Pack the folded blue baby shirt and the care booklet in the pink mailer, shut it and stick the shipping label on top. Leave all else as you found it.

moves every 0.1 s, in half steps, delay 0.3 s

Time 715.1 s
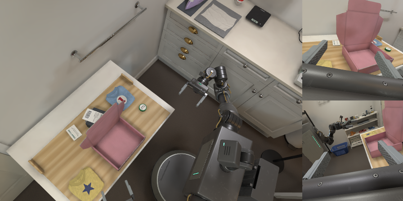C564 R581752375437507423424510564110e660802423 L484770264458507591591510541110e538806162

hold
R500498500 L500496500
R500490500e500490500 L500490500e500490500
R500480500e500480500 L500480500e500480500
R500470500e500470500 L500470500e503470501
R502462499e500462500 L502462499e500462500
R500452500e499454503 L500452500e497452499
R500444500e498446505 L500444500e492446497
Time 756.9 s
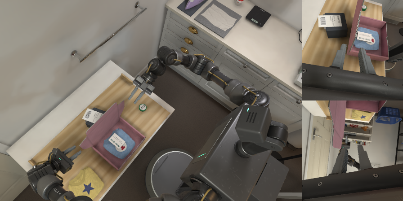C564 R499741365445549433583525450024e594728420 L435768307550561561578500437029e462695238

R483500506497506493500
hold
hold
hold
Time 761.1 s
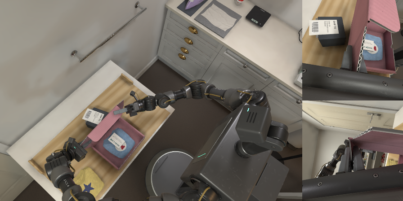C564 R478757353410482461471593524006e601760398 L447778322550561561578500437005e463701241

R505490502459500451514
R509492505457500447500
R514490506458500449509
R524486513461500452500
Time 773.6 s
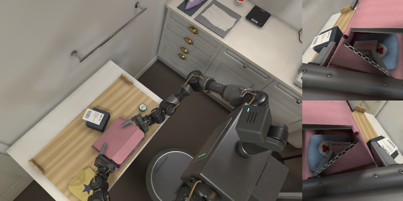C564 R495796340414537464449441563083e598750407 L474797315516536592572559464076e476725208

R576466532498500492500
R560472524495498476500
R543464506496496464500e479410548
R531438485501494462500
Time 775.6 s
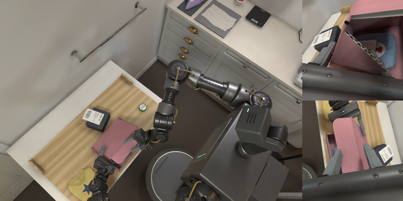C564 R499766311430569483434447553050e553695384 L473796313516537592573559464076e476724206

R498514501500498500500
R497522504500496500500
R495524504500496500500 L501500497500500500506
R495522504500496500500 L498494486
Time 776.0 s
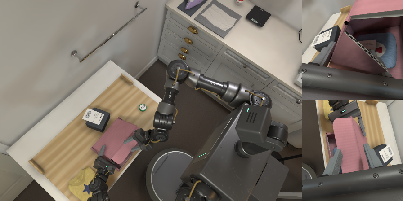C564 R499766311430569483434447553050e553696384 L473796313516536592573559464076e476724206

R495516504 L496488469
R498510501500498500500 L491478449
R500506500 L488472433
R504510498 L484468426
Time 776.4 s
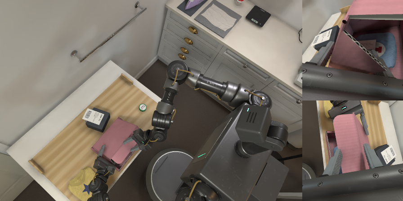C564 R498770312431569481433447552050e554699386 L473796312516537592573558464082e476723205

R507518497 L485468427
R512530492 L489474441
R514536489 L493480457
R514540489 L496490478
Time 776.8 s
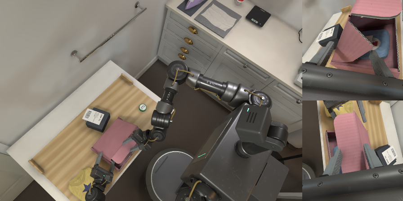C564 R498772312431569480432447551050e554701386 L471791300516537592573559464082e479717196

R514538491 L498496492
R510532493
R507524497
R502516499
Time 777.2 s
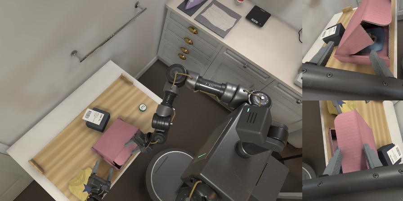C564 R500779310431569480432447551050e555706385 L469786290516537592573559464082e482712189

R499508503
hold
hold
L489498501498496496500
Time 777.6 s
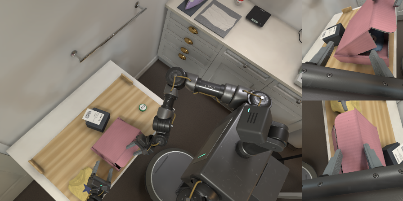C564 R503783309431569480432447551050e555710384 L469786290516536592573559464082e482712189

L476492501493492490500
L454486506487482482500
L439480516481474474500
L432476535474464468500
R495504504 L437474553469456464528e476480529
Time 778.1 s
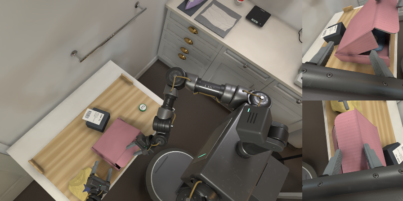C564 R503784308431569480432447551050e555710384 L467786290515538592575556465082e482711189

L451478574468452462500
L466484590468450460500
L483494604468450462500
L495498609469448464500
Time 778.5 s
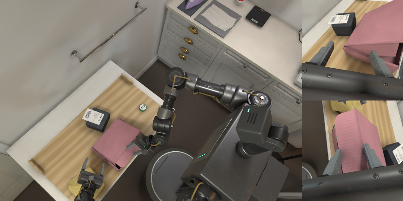C564 R503784309431569480432447551050e555710384 L455782296503550586591533477082e480708192

L505508613472448465500
R497502504 L514518613472448465500e456500652
L522532609471446467500
L523542602471446467500
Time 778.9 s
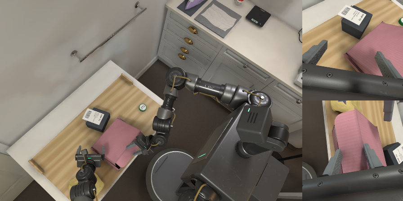C564 R502784309431569480432447551050e555710384 L451780315492568573600505506110e471708208

L526558592471444467500
L527570578472444469500
L526578559476448474500
R497502504 L520580537478456477500
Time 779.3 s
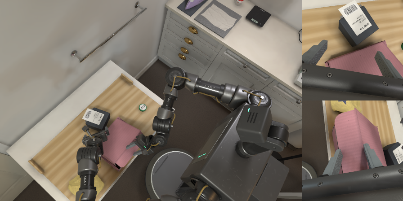C564 R502784309431569480432447551050e555711384 L454785337486583554590487542110e464709240

L512574516484470485500
R497504504502500499500 L508566507491482491500
L505560497496490497500
L505552496
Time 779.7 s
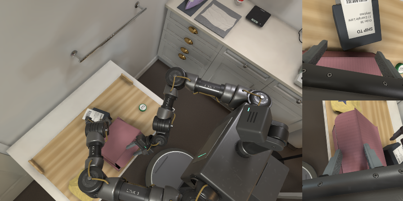C564 R503784309431569480432447551050e555711384 L459800350488593534566482573110e468716268

R497510504500500500500 L508536494
R497518504 L511520495
R495526504
R489530510 L505504496
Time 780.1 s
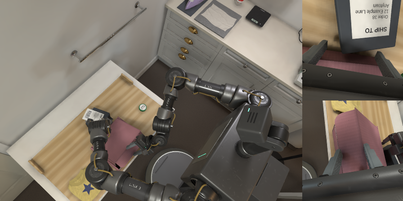C564 R503784309431569480432447550050e555711384 L460812350489595529558483579110e472722273

R479536517
R467538525
R460532528
R475518517
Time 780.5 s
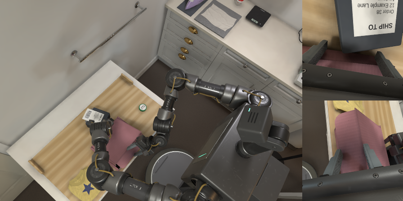C564 R504788308431569479432447550048e556713384 L461814349488595529559483579110e472724273

R482508513
R487510511 L504502498501498497500
R492518506 L504502498
R497526504
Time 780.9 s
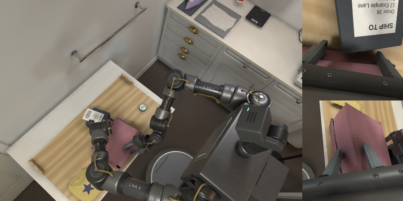C564 R499794312431569480432447550050e556715385 L461814349488595529559484579110e472724273

R502526499
R504526498e508528498
R505524497e512534501
R506520495500500500504e514536502
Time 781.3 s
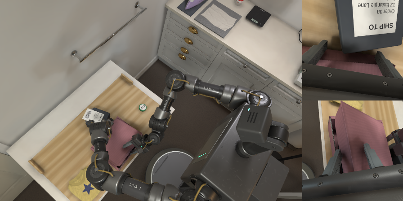C564 R498797312431569479432447550051e557717385 L461814349489595529559483579110e472724273

R516512488e508524498
R525508483
R526514481
R515522486
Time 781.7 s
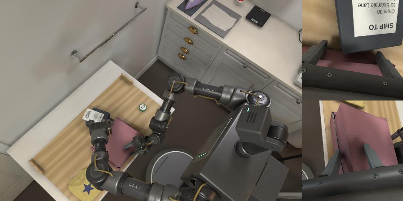C564 R499801311431569480432447550056e559723384 L461814349489595528559483579110e472724273

R509528491
R506528495e512528497
R505524497e515532499
R504522498499500498503e516530501
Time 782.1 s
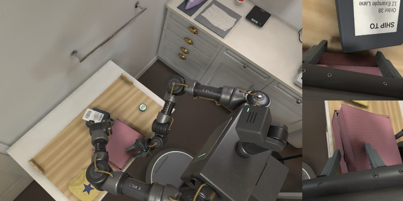C564 R503804308430569480432446550056e559726383 L462814349489595529559483579110e472724273

R502518499e511520499
R500514500
hold
hold
